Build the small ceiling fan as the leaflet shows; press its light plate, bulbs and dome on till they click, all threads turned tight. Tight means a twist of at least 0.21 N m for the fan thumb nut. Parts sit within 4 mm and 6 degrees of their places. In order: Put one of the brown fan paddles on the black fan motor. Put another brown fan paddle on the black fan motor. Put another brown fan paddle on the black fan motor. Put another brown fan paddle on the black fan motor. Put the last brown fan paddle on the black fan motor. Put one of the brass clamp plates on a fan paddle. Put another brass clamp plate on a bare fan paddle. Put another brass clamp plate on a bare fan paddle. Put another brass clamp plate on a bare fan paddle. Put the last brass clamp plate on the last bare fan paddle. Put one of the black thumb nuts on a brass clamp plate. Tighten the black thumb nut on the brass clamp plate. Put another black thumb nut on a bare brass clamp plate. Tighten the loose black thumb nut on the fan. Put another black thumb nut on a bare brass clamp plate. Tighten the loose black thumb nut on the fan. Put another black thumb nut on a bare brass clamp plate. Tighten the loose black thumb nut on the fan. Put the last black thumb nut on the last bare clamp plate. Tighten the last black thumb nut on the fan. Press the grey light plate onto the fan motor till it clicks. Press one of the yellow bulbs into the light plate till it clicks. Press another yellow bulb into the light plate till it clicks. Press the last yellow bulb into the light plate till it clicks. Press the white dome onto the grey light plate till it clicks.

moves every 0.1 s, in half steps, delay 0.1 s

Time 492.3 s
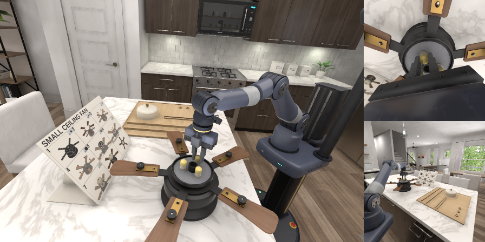C528 R522614386500600499584500446021e595548430

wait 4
R502508501
R502514501
R502520501
R502524501500498500500
R502530501
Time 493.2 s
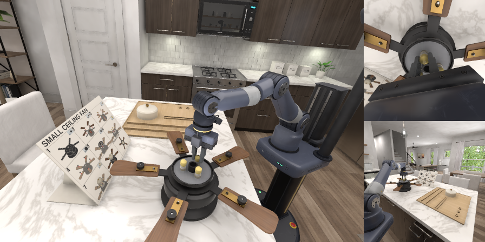C528 R522614386499600499584500446021e595548430

R502532501501500498500
R502534501
R502536501
hold
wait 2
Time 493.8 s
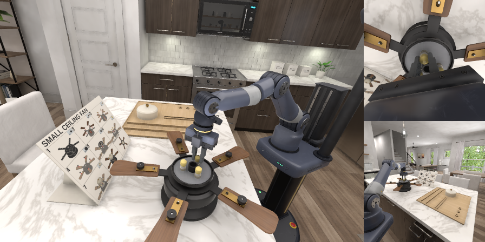C528 R522614386498600498584501446021e596548430

R502526501
R502518501
R502512501
R502506501
R502502501
R502498501
hold
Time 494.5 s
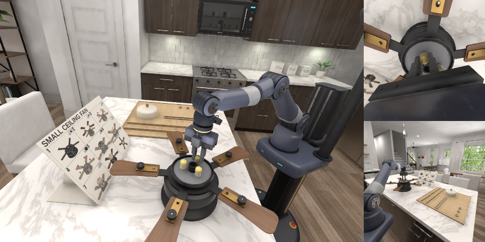C528 R522614386499600499584500446021e596548430

R502496501
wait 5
R502496501500500500513
hold
hold
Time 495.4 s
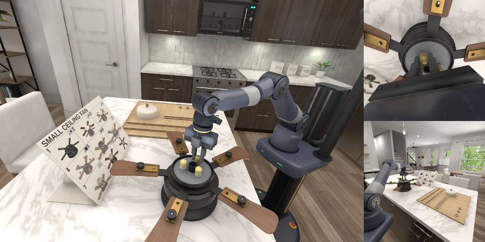C528 R522614386499600499584500446026e596548430

hold
R501480503
R501444503
R512430486500494500511
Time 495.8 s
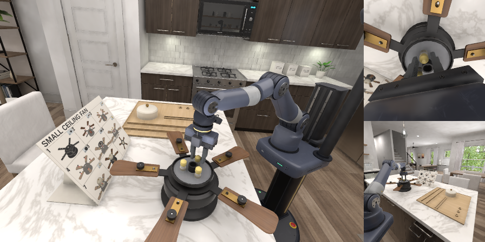C528 R522612386500600499584500446034e595548430

R530446457500484500500
R546474434500476500500
R549496427500474500500
R544506437500478500500
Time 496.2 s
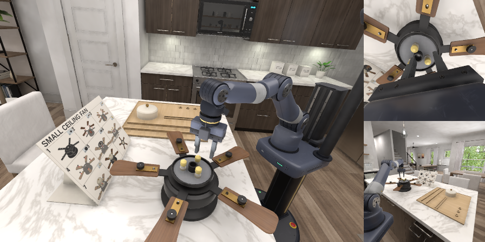C528 R527601378499600499590500456045e598548426

R531508456500482500500
R519504474500490500500
R507502492500496500500
R502500501
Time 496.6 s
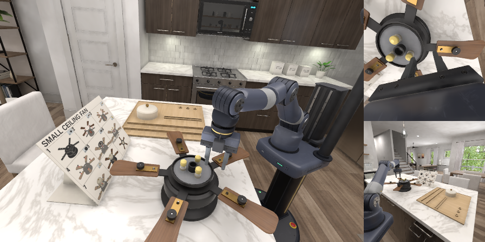C528 R534603367499600500595500468045e600550420

hold
hold
B499499500
B498496501
B495491501
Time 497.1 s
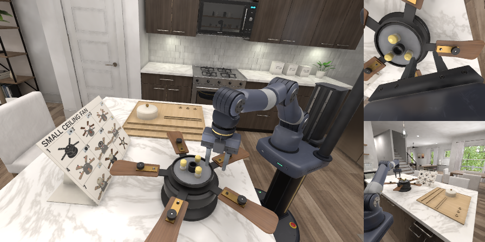C528 R534603367499600500595500468045e600550420

B492486502
B489482503
B486477504
B484473504
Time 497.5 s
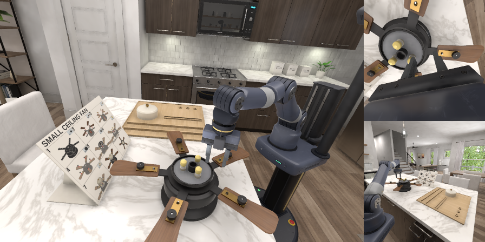C528 R535603372499600500595500469045e601550426

B482469504
B479464505
B477461506
B475457506
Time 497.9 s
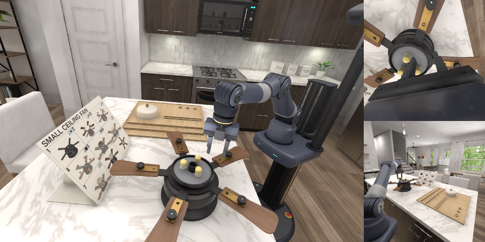C528 R538603386499600500595500470045e603550440

B473454507
B471450508
B469448508
B467444508
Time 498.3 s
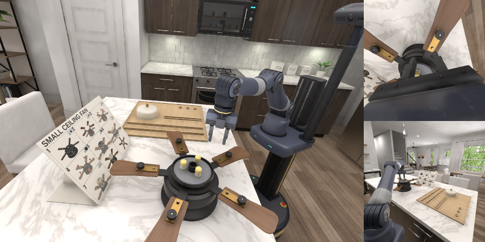C528 R542603406499600500596500472045e606550462

B467443508
B466441509
B465439509
B463437509
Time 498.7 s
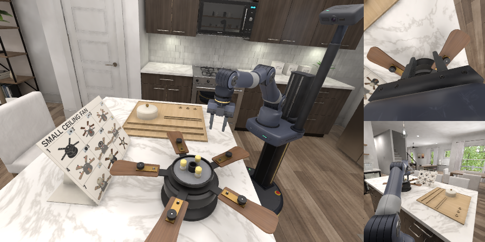C528 R546603431499600500597500475045e609550489

B463437509
B463436510
B463436510
B463436509
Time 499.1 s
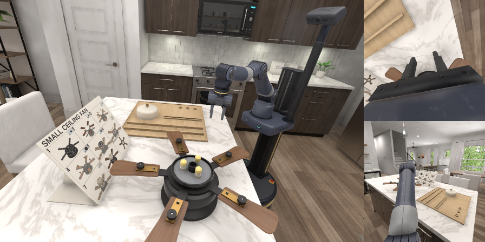C528 R550603459499600500597500477045e612550519

B463437509
B463437509
B464438509
B465439509
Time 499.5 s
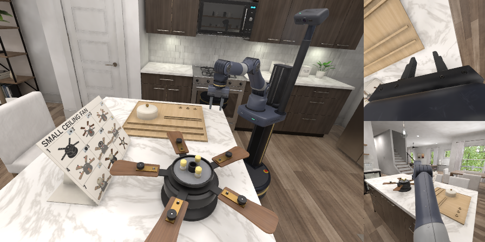C528 R554603488500600500598500480045e613550549

B466441509
B467444508
B468446508
B470448508
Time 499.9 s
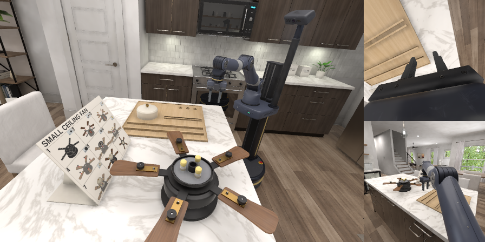C528 R556603515500600500598500483045e614551577

B472451508
B473454507
B476459506
B478463505
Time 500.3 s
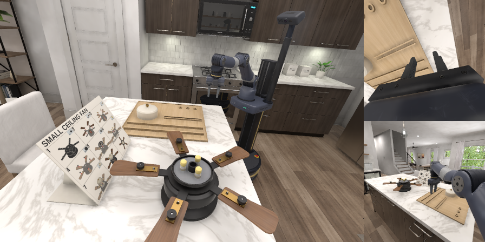C528 R557603537500600500599500485045e614551601

B480466505
B482470504
B484474504
B487478503
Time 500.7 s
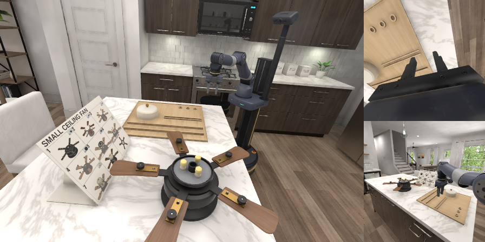C528 R558603553500600500599500486045e613551617

B490483503
B493488502
B496492501
hold
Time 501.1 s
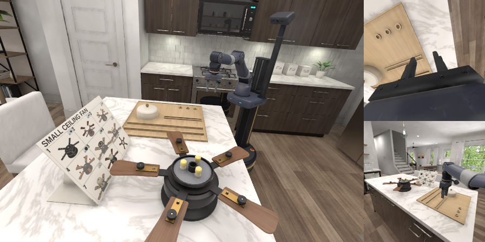C528 R558603561500600499599500487045e613551626

B502497501
B507494501
B514488502
B519483503
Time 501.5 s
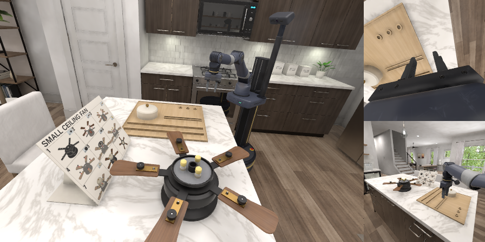C528 R557603561499600500599501488045e611551627

B524479504
B529475505
B534471506
B538467506
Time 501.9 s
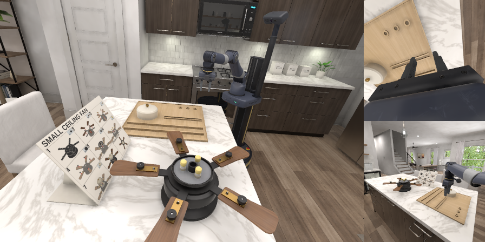C528 R545603561499600500599501489045e599550627

B542464507
B545461508
B548459508
B550456508
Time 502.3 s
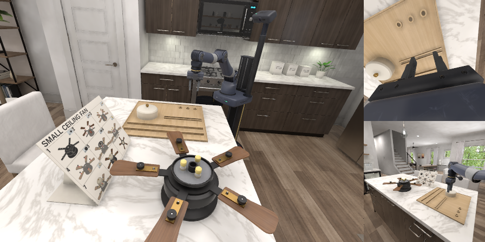C528 R524603560500600500600500491045e577550627

B552455508
B554454509
B555453509
B554453509
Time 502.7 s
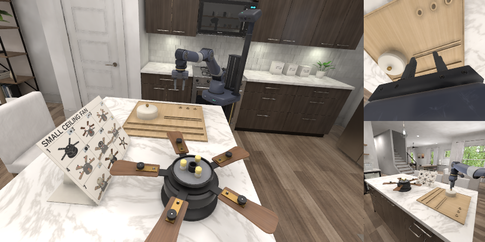C528 R498603559500600500600500493045e548551627

B553454509
B552455509
B551456508
B550457508
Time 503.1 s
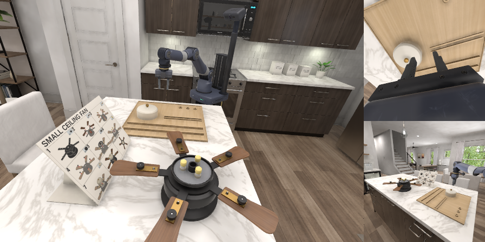C528 R470603556500600500600500496045e519550626

B547459508
B544462508
B539466506
B535469506
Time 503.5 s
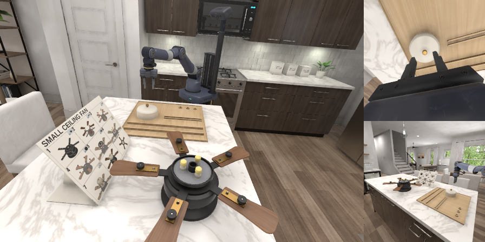C528 R446603554500600500600500498045e494550625

B532472505
B526477504
B521482503
B516486503
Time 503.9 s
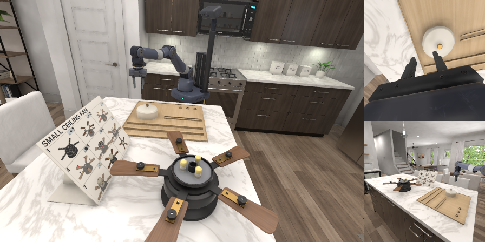C528 R430603552500600500600500500045e477550624

B511491502
B505495501
hold
hold
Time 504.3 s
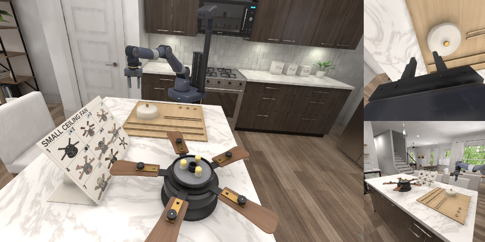C528 R424603551500600500600500501045e470550623

hold
hold
hold
R501498503
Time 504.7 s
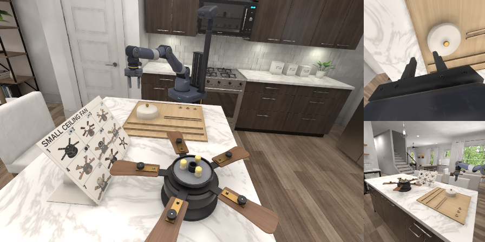C528 R425603551500600500600500501045e470550623

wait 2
R520514502500494500500
R540534497500488500500
R564556492500484500500
R576572491500480500500
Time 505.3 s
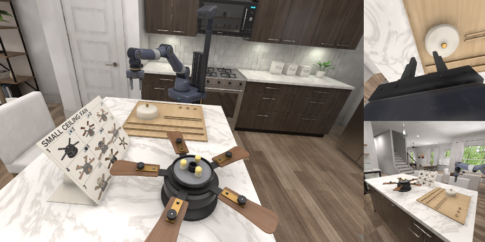C528 R429607550500600500600500505045e473548624

R577574492500480500500
R566564493500482500500
R549546495500486500500
R532530499498492499500
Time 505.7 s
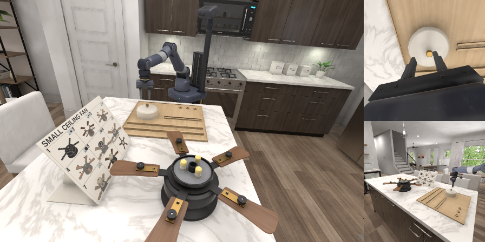C528 R444622547499600500598500519045e480545622

R515512501498496499500
R504502502
hold
hold
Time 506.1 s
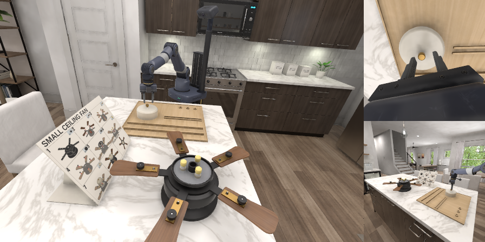C528 R449627547500600500597500523045e482545622

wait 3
R494504499
R489508494500502500500
R489512494
R494512499
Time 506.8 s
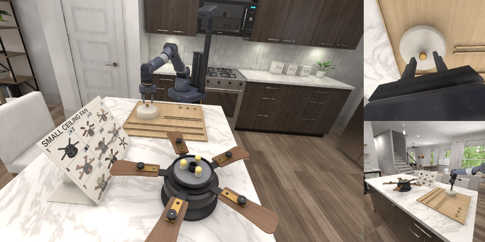C528 R448628546500600500597500523045e481546621

R496516503
R498520504
R501520503
R501514503
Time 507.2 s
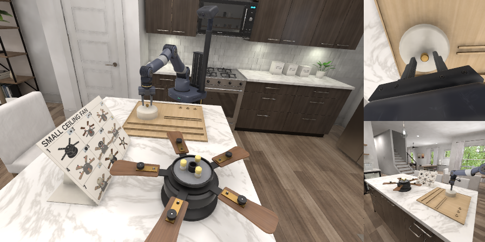C528 R447632545500600500597500523045e480548620

R501508503
R501504503
hold
hold
